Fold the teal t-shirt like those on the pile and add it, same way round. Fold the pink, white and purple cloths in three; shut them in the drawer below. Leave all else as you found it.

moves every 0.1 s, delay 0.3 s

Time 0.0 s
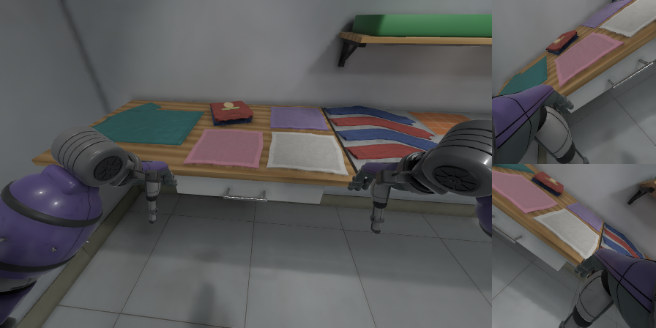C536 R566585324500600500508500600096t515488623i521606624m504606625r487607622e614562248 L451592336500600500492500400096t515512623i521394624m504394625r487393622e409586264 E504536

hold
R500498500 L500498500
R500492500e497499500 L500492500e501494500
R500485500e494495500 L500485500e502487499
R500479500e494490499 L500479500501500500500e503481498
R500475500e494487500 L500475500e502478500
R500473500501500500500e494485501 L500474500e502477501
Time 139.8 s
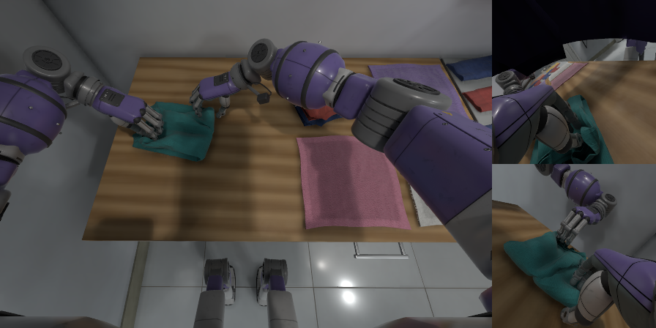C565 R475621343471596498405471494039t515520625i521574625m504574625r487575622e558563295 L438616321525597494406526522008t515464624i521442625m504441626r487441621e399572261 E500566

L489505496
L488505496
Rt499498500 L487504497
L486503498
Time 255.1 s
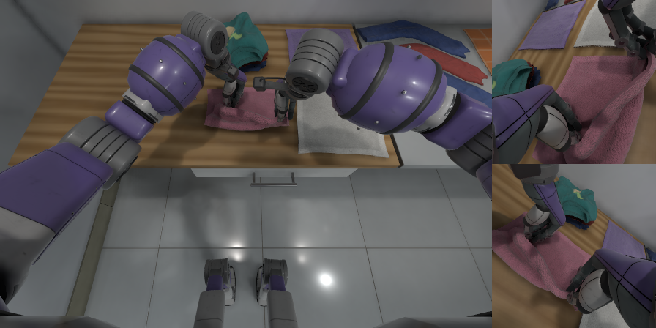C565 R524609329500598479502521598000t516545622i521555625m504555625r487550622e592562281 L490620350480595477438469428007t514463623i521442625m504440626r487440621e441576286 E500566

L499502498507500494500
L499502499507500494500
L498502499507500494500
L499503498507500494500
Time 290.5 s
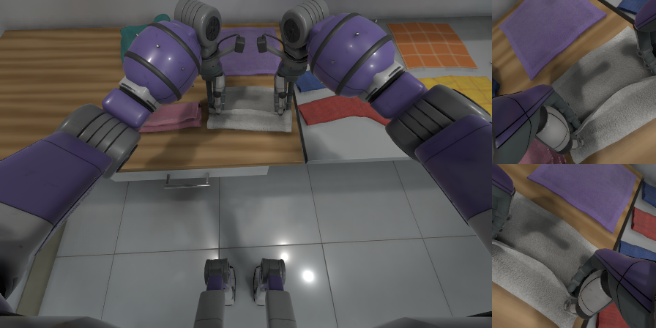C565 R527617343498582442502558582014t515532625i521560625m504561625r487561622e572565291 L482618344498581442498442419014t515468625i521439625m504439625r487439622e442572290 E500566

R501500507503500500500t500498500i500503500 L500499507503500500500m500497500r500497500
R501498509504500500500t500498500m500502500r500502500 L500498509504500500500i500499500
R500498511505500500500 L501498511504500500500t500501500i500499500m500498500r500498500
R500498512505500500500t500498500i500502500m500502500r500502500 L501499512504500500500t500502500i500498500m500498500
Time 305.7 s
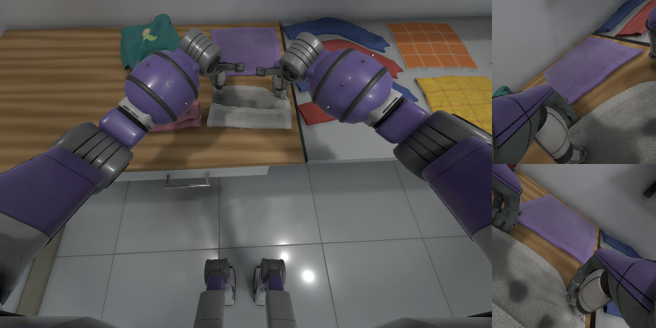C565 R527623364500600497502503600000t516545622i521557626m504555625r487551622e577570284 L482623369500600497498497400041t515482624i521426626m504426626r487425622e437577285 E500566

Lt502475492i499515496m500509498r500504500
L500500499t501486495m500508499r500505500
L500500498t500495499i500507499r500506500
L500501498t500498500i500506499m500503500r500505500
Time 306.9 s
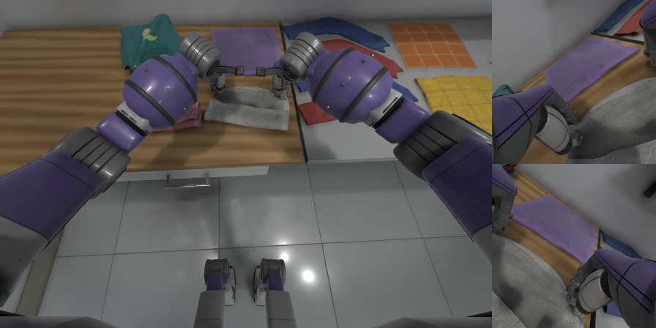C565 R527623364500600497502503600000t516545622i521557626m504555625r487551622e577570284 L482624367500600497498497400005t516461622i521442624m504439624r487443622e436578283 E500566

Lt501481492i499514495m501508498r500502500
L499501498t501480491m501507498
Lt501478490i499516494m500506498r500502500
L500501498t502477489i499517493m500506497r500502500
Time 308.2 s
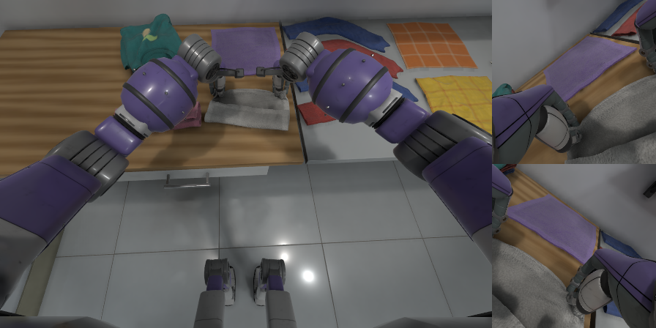C565 R527623364500600497502503600000t516545622i521557626m504555625r487551622e577570284 L482623365500600497498497400000t517459622i520443625m504445624r487448622e435579282 E500566

Lm500507497
Lt501475488m500508497r500501500
R500499499502500500500 L500499499501501500500i496518492
R500496498503500500500 L500497498503501500500t501474488
R500494497504500500500 L500494497504500500500
R500492496505500500500 L500492496505500500500
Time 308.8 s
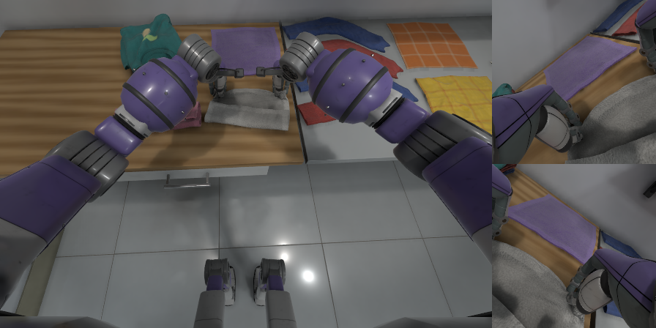C565 R527623364500600497502503600000t516545622i521557626m504555625r487551622e577570284 L482623365500600497498497400000t517459623i523444625m503446624r487450622e435579282 E500566

R500492496506501500500 L501491496506500500500t503474487i500520491m502508496r500501500
R499491496506501500500 L500491496506500500500
R499492496505500500500 L500491496505500500500m501508496
R500492496505500500500 L500492496505501500500t502474487
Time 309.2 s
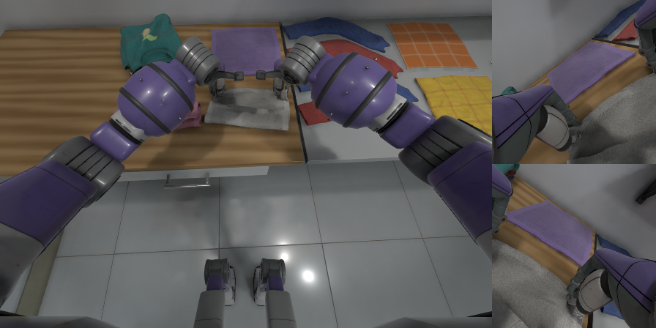C565 R527620362500600504502496600000t516545622i521557626m504555625r487551622e580571282 L482621363500600504498504400000t516458623i520443626m503446625r487450622e433580280 E500566

R500493496505500500500 L500493497504501500500i497520492
R500495497504500500500 L500494497503500500500
R500498499 L501496498502500500500
R500499500 Lt504473487i503521491m501509496
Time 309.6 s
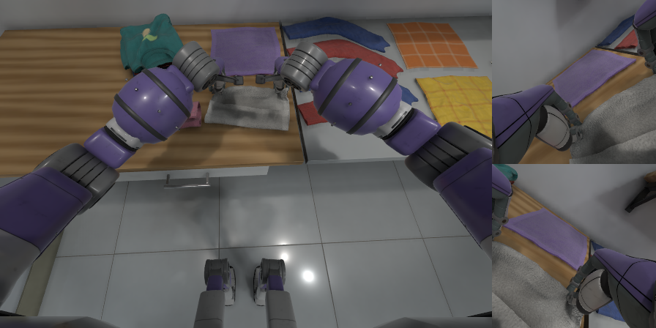C565 R527617361500599511503489599000t516545622i521557626m504555625r487551622e582572280 L482617362500599511497511401000t517458623i523444626m504446625r487451622e430582277 E500566

Lr500501500
hold
hold
hold
hold
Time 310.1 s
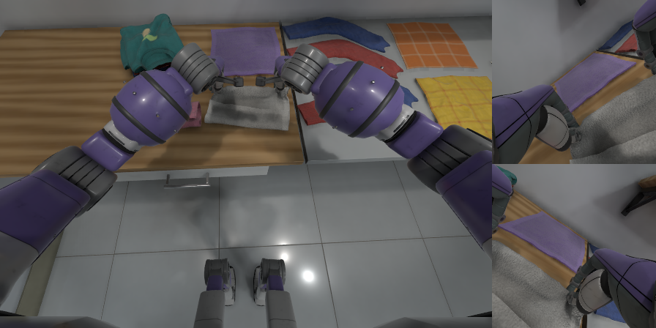C565 R527616361500599514503486599000t516545622i521557626m504555625r487551622e583573279 L482616361500599514497514401000t514458623i517444626m503446625r487452622e429582277 E500566

L500501500
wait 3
R500500496503501500500 L500499497503500500500
R500499493506501500500 L500499494505501500500
R500499490507501499500 L499499492507501500500e490504490
R499499489508501499500i498481492 L499498492508501499500
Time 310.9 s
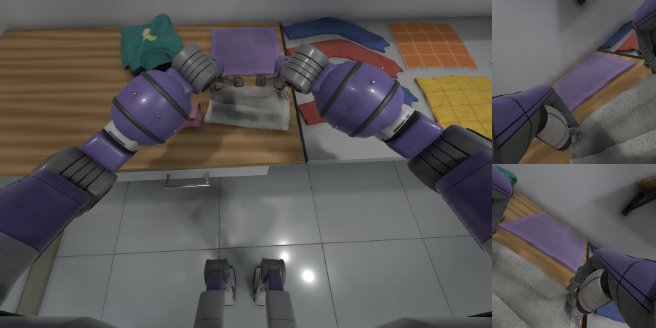C565 R527616361500599514503486599000t516545622i521557626m504555625r487551622e583573279 L482616361500599514497514401000t514458623i517444626m503446625r487452622e429582276 E500566

R499500488509502500500 L500499490510502499500
R500500486510502500500 L500499489510502499500
R499500485511502499500r500499500e506508486 L500500489511502500500
R499500485512502499500 L499501489512502500500
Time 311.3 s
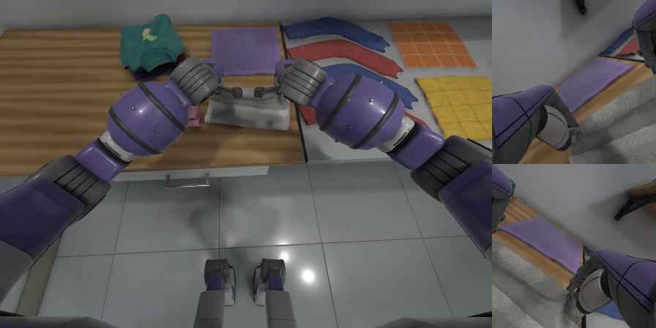C565 R526615357501597524504476597000t516545622i521557626m504555625r487551622e585575275 L482615359501597523496523403000t514458623i517443626m503446625r487452622e426584272 E500566

R499501485512502499500 L499502488512502499500
R499502484511502500500 L499501488512501499500
R499502485511501499500 L499501488512501499500
R499503485512501499500 L499503488512501499500
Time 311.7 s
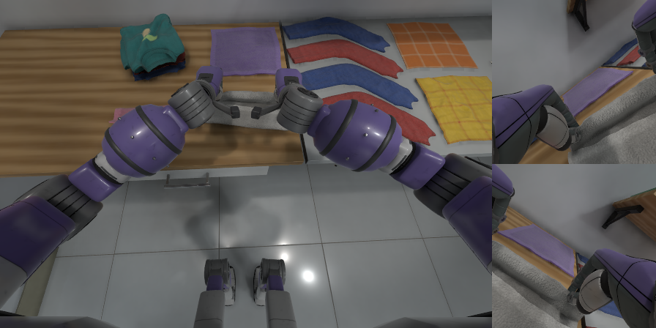C565 R526615352503592539506461592000t515545622i519558626m504555625r487550622e587579269 L482615355503592538493538408000t514458623i517443626m503446625r487452622e422587265 E500566

R499503486512501499500 L499503489511501499500
R499503487511502499500 L499504490510501499500e497505481
R500504488510502499500 L499504490510501499500
R499505488509501499500 L499504491509501499500
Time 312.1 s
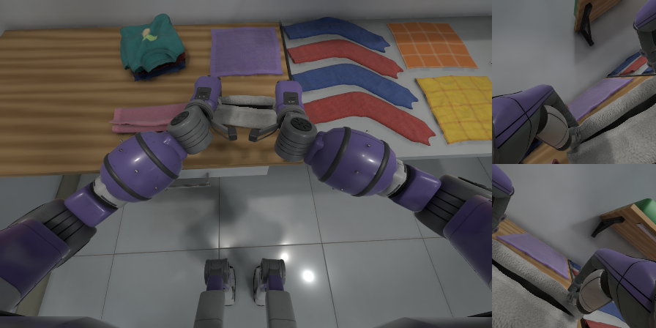C565 R526615346505584553508446584000t515545622i519558626m504555625r487550622e588583262 L482615351505584553493554416000t514458623i517443626m503446625r487452622e420591255 E500566

R499504490507501499500 L499504492508501500500
R499503492506501499500 L500504494506501500500
R500502496504500500500 L500502497504501500500
L500500499
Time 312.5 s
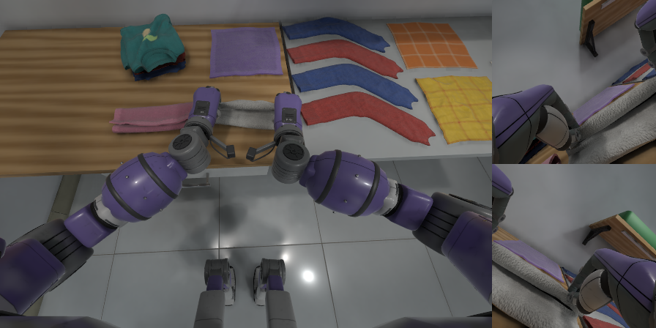C565 R526616342507576565508434575000t515545622i519558626m504555625r487550622e587587256 L482617347507576564492565424000t514458623i517443626m503446625r487452622e419594247 E500566

hold
hold
hold
R500500498e501499502 L500500499
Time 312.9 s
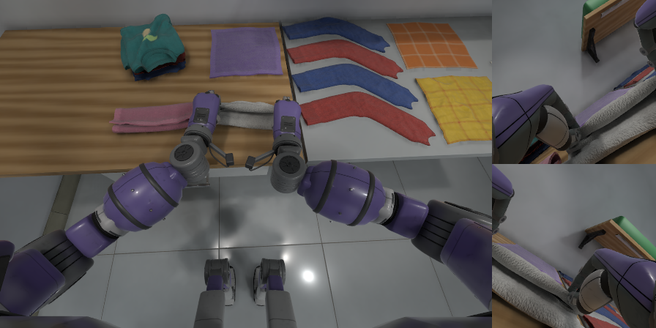C565 R525617339507571570508430571000t515545622i518558626m504555625r487550622e587588254 L481617345508572569491570429000t515458623i517443626m503446625r487452622e420595244 E500566

R500500497502500500500e501499501 L500500497501500499500
R500499496t502516493i501485494m500493497r500502500 L499500496502500499500t503480491i503518493m501507496r500498500
R499500496502500499500t501501500i502494498m500499499r500506500 L499500496503500500500t501494498i504508497m501501499r500494500
R499500496t500491502i502500499m500502499r501507500 L500499497t500505501i503500499m501496500r500490500
R499500497501500500500t499490503m501503500r500506500 L500499497t499505501i501500499m501498500r500493500
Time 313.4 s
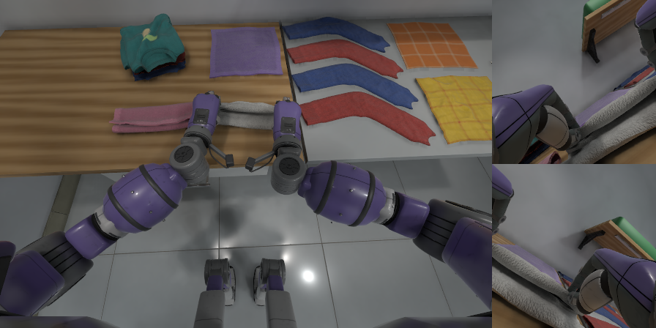C565 R525617339507570571508429570000t515545622i519558626m504555625r487550622e587588255 L481617344509571570492570429000t515458623i517443626m503446625r487452622e419595243 E500566

R500499498t499488502i501504500m501506500r500506500 Lt498510501i500496499m500494500r500492500
R500499498t500494501m500503501 L499500498t499507501i500497500m500497500r500497500
R500499498t500495500i500505501m500504500r500505500 L500500498t500507500i500495500m500495500r500494500
R500499498t500499500i500502500m500502500r500503500 L500500497t500502500i500498500m500498500r500497500
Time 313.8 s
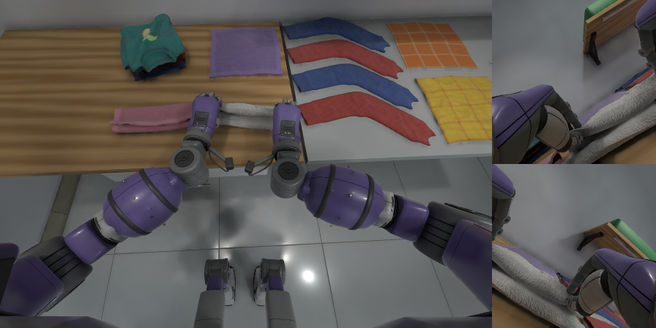C565 R525617337508569572508428569006t515537624i521557625m504558625r487557622e587588254 L481617343508570571492572431005t515463624i521443625m504443626r487443622e419595241 E500566

R500499497t500498500i500503500m500503500r500503500 L499499496t500501500i500497500m500497500r500497500
R499499495 L499499495t500501500r500498500
R498499493499500500500 L499499493499500500500
R499499491t500499500m500501500r500501500 L499499491i500499500m500499500
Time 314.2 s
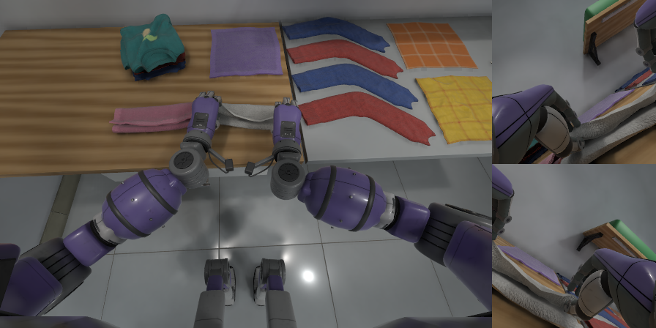C565 R525616336508569572508428569016t515531625i521562625m504562625r487563622e587588253 L481617342508570571492572431017t515470624i521438625m504438626r487437622e419595240 E500566

R499499488499500500500 L498499489499500500500
R498499487499500500500t500499500i500501500m500501500r500501500 L498498487499500500500i500499500r500499500
R498498487498500500500 L498498486
R498498486t500499500 L499498486498500500500t500501500i500499500m500499500
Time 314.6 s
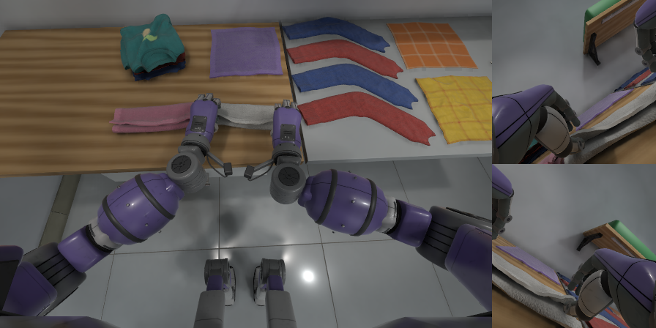C565 R525616333508570571508429569019t515530625i521564625m504564625r487564622e588589252 L481616339508570571491571430020t515471624i521436625m504436626r487435622e418595238 E500566

R499497487498500500500 L499497488497499500500e492497497
R499496488496500500500t500498500i500502500m500502500r500502500e503499499 L499496489496500500500t500503500i500498500m500498500r500498500e492496499
R499493490494501501500t500497500e503498501 L498493490494500501500i500498500m500498500e491495501
R498490490492500501500t500498500 L498490490492500501500i500498500m500498500r500498500
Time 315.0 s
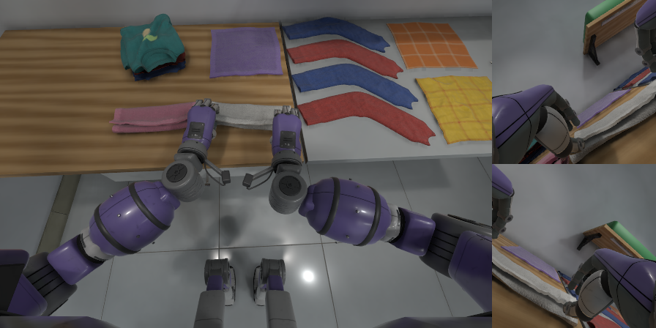C565 R524615327508571570508430571021t515529625i521565625m504565625r487565622e589589249 L480615333508572569492569429021t515471624i521435625m504435626r487435622e416594235 E500566

R498488491491500501500t500497500i500503500m500503500r500503500 L499487491491500501500t500503500i500497500m500497500r500497500
R499486491491500501500t500498500i500502500m500502500r500502500 L499486491492500501500t500502500i500498500
R499485492492500501500t500495500i500505500m500505500r500505500 L499486492492500501500t500504500i500496500m500496500r500496500
R499486493493500500500t500498500i500501500m500502500r500502500 L499487493493500501500t500502500i500498500m500498500r500498500
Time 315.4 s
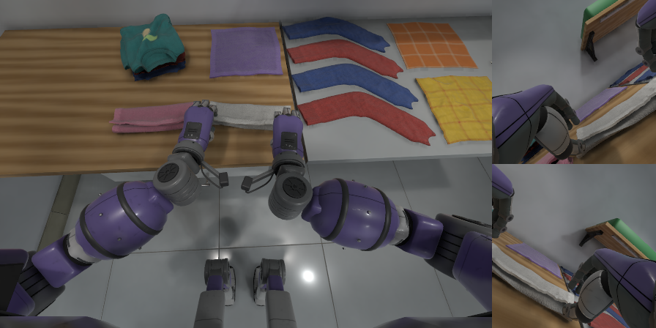C565 R523612323507578562509437577025t515527625i521567625m504567626r487567622e590589249 L479612329507578562491562422026t515474624i521433625m504433626r487432622e412592235 E500566

R499487494494500500500t500495500i500505500m500505500r500505500 L499486494494500501500t500505500i500495500m500495500r500495500
R499489495495500501500 L499489494495500500500
R500493497497500501500 L500493496496500500500
hold
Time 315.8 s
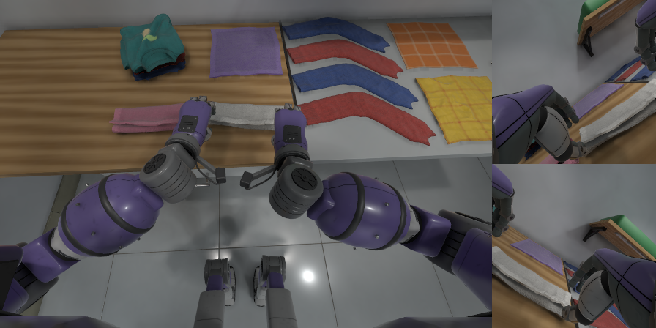C565 R523606319506584553510446584033t515523625i521571625m504571626r487571622e590588250 L479607325506584553490554416033t515477624i521429625m504429626r487428622e410590238 E500566

hold
hold
B504499501
B515497503
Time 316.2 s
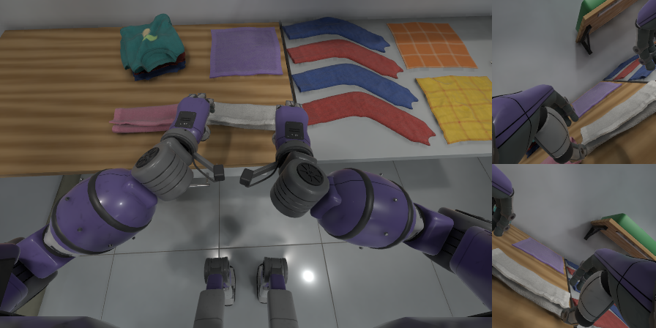C565 R522604318505586550510450586040t515520625i521574626m504574626r487575622e589588251 L478604323506587549490550414040t514480624i521426625m504425626r487425622e409589240 E500566

R500501501 B530494505
B544491507
B553489509
B557488510
B555488510
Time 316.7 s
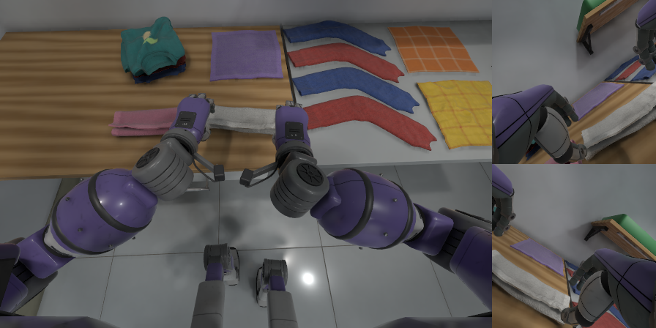C565 R523604318505586551510449586040t514520625i521574626m504574626r487575622e590588252 L479604324506587550490550414040t514481624i521426625m504425626r487425622e409590241 E500566

B549490509
B536493507
L499499498 B520496504
hold
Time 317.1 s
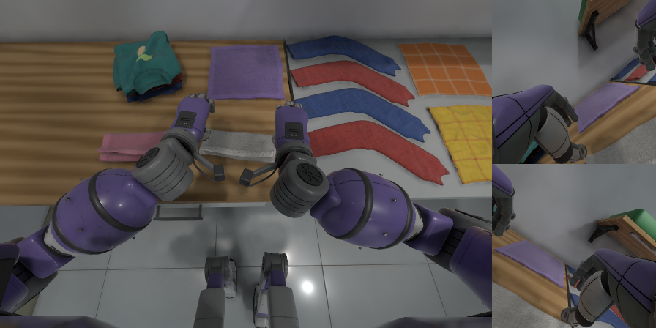C565 R522604318505586550510450586040t514520625i521574626m504574626r487575622e589588251 L478604324506587549490550414040t514481624i521426625m504425626r487425622e409589240 E500566

hold
hold
hold
hold
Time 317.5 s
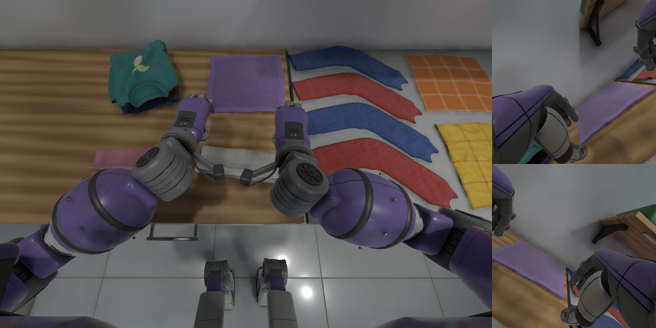C566 R522604318505587550510450586040t515520625i521574626m504574626r487575622e589588250 L478605323506587549490549414040t514481624i521426625m504425626r487425622e409589239 E500566

hold
hold
R500500507498499500500 L500500505498499500500
R501501514496498500500t500499500r500501500 L501501511496498500500t501501500
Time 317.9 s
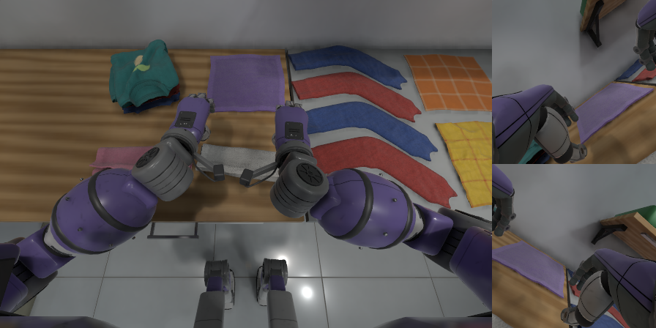C565 R522604318505586550510450586040t515520625i521574626m504574626r487575622e589588251 L478604324506587549490550414040t514481624i521426625m504425626r487425622e409589240 E500566

R502501520494498500500 L501501516494498500500
R502501523492497500500i500501500m500501500 L501501519493497501500i500499500m500499500r500499500
R502501526492497500500 L501501521492497501500
R502502528491496501500e501489520 L501502522491497500500t500501500
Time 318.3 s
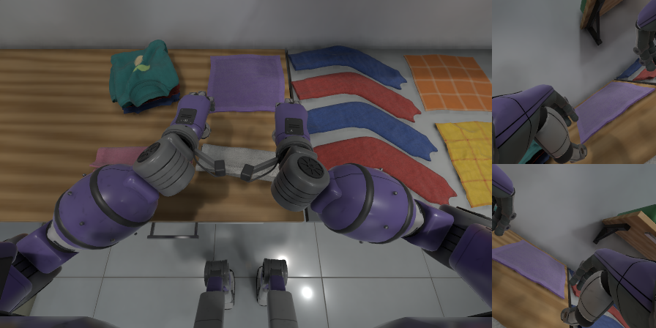C565 R523604320505588548509452587040t514519625i521574626m504574626r487575622e590587253 L479605326505588547491547412040t515481624i521426625m504425626r487425622e410590242 E500566

R502502528491496501500e501488520 L501502522491496500500
R502501528491496500500t501499500m500501500r500501500e499488520 L501501522492496501500
R502501526492497500500e497490518 L501501521492497501500
R502502524493497501500i500501500e497491516 L501501519492497500500t500501500i500499500m500499500r500499500
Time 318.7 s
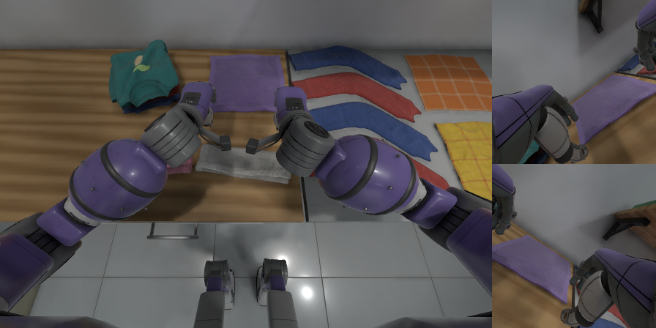C565 R523605330502593537505463593041t514519625i521575626m504575626r487576622e590584259 L479605333503593537495537407042t515481624i521425625m504424626r487424622e416590251 E500566

R501501521494497501500t500499500e497492513 L501501516494497500500
R501501517495498500500 L500501513495498500500
R501500509497499500500 L500501508
R500500503
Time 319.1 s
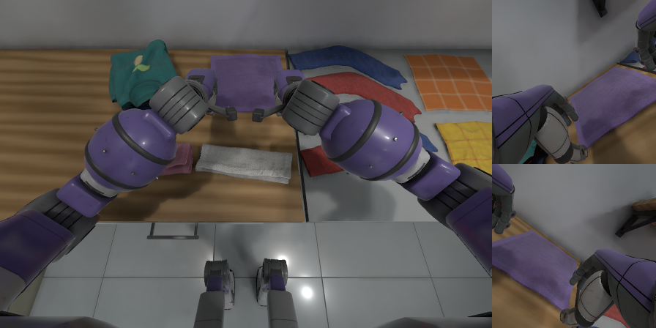C565 R524606341500597526501474597043t515518625i521576626m504576626r487576622e589579267 L479606342500597525499525403043t515482624i521424625m504424626r487424622e422589261 E500566

hold
hold
hold
R500503503499500500500 L500503503499500500500
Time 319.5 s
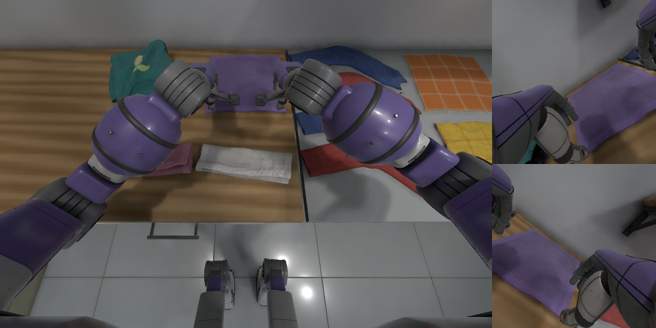C565 R524607345500598521499479598044t515517625i521576626m504576626r487576622e588578270 L480607345500598521501521402044t515483624i521424625m504423626r487423622e424588265 E500566

R500507506498500500500 L500507506498500500500
R499509508497500500500 L500509509497500500500
R499511509496501500500 L499510510497500500500
R499511509496501500500 L499511510496500500500
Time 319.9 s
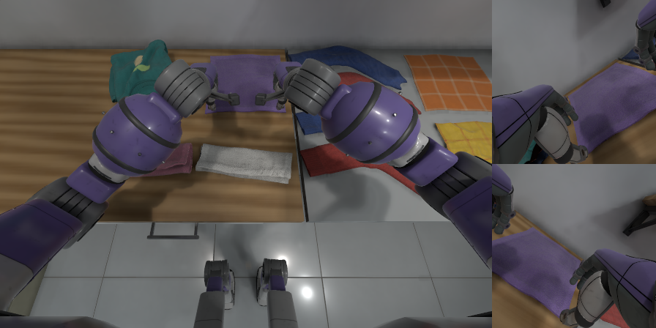C565 R524607346500598520499480598044t515517625i521576626m504576626r487576622e587578270 L480607346500598520501520402044t515483624i521424625m504423626r487423622e425588265 E500566

R499512509496500500500 L500512509496501500500
R499512509496500500500 L501512508496501500500
R499512508496501500500 L500512508496501500500
R499513505496501500500 L500513506496501500500
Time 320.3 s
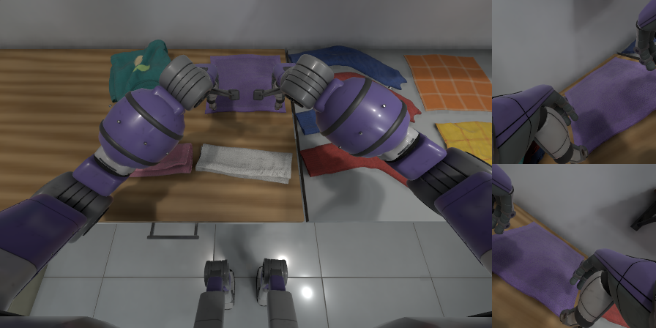C565 R524612350500599515500485599044t515517625i521576626m504576626r487576622e585578272 L479612350500599515501515401044t515483624i521424625m504423626r487423622e426588267 E500566

R500512503496501500500 L500512504496500500500m500501500r501501500
R500511502 L500511501497500500500e500498503
R500511501499500500500 L500511501
R500510500 L499510500
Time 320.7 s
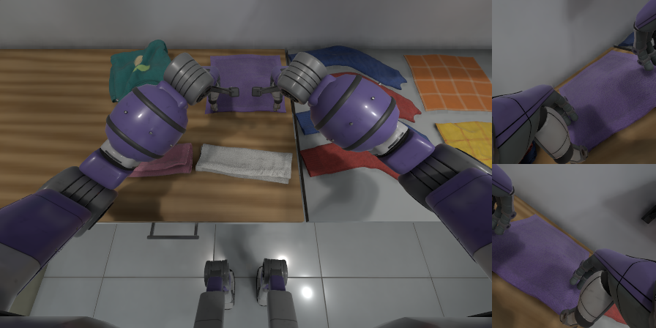C565 R524617352500600509500491600044t515517625i521576626m504576626r487576622e582578274 L480617352500600509499509400044t515483624i521424625m504423626r487423622e428587269 E500566

R500508499 L500508500
R500507500 L500507500
R500506500 L500506500
hold
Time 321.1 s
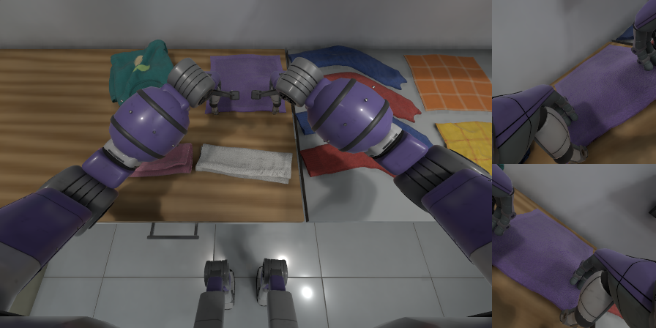C565 R524621353500600507501493600044t515517625i521576626m504576626r487577622e580579274 L480622353500600507499507400044t515483624i521424625m504424626r488424622e429587270 E500566

Lt500499500
R500502500
hold
Rt500501500i500499500m500499500r500498500 L500502500t500498500i500502500m500501500r500501500
R500502501t500506499i499497499m500498499r500494500 Lt500493499i500504499m500503499r500506500
Rt501512498i499493499m500496499 L500502501t501485498i500509499m500505499
R500501502t502521495i499489498m500494498 L500502502t502475494i499514497m500508498r500505500
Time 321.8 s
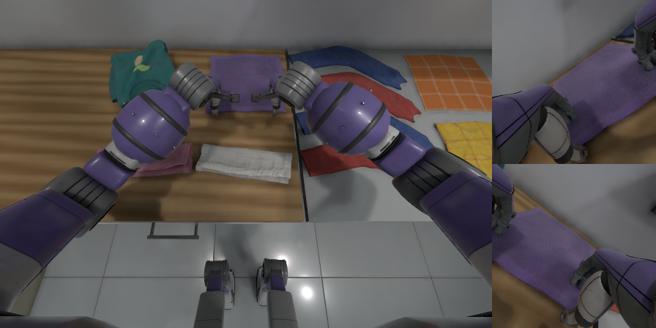C565 R524623353500600507501493600043t515518624i521576626m504576626r487576622e580580274 L479623353500600507499507400043t515482624i521424625m504424626r488424622e429587269 E500566

R500501502t503528491i500484496m500491498r500497500 L500501503t503473492i499516497m500509498r500504500
R500500502t502522492i500486496m500491498r500496500 Lt501483494m500508498r500505500
R500500502t501512496i500491498m500493499r500495500 L500500501t500497500i500504500m500505500r500506500
Rt499503500i500495499m500496500r500495500 L500500502t499502502i500502500r500506500
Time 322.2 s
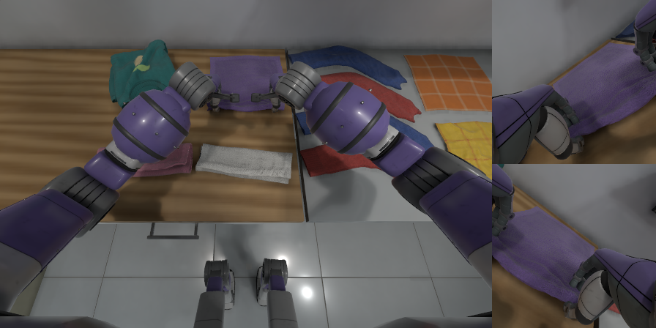C565 R524624353500600507501493600020t516534621i520567624m504571624r487571622e580580274 L479624353500600507500507400015t516463621i521436623m504431624r488430622e429587269 E500566

R500500502t499501501i500495500r500496500 Lt499504502i500501500m500501501
R500500502t499499502i500496500m500498501r500496500 L500500502t499506502i501500500m500499501r500501500
R500500502t499498502i500497500r500497500 Lt499509503i501498501m500498501r500498500
R500500502t499498501i500498500r500497500 L500500502t499510503i500496501m500497501r500496500
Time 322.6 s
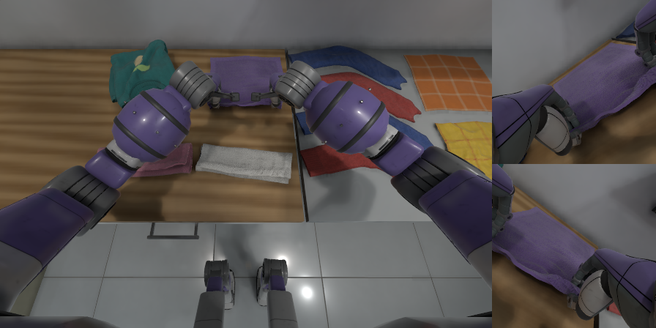C565 R524624354500600507501493600005t517543619i521562623m504564623r487565622e579580274 L480623354500600507499507400006t517459620i520439624m504438623r488438622e429587270 E500566

R500500502t499499501m500498500r500497500 L500501502t499506502i500498501m500500501r500499500
R500500502 L500501502t500499500m500500501r500504500
R500501502t500502500i500497500 L500501502t501489497i500504499m500502499
R500501502t501510497i500494499m500497500r500498499 L500501502t502478493i500510497m500505498
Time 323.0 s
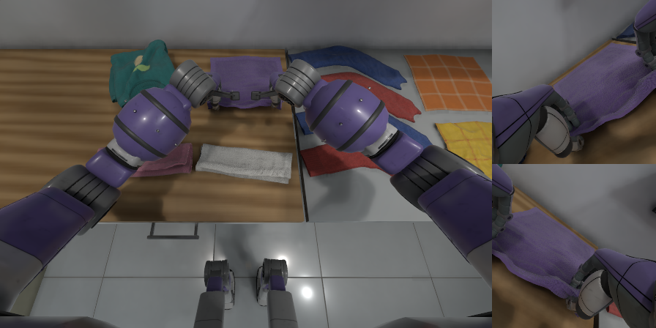C565 R524623354500600507501493600007t516539621i521560624m504562624r487561622e579580274 L480623355500600507500507400018t515469624i521437625m504436624r488436622e430587270 E500566

R500500502t501514495i500491497m500496499e502497503 L500500502t503474489i499514495m500507497
R500500502t502518492i499489496m500494498r500498500 L500500502i499512496r500501500
Rt502520491i499487495m500494498r500498500 L500500502t502481491m501506498r500502500
R500500502t502521490i499486495m501494498 L500500502i500513496
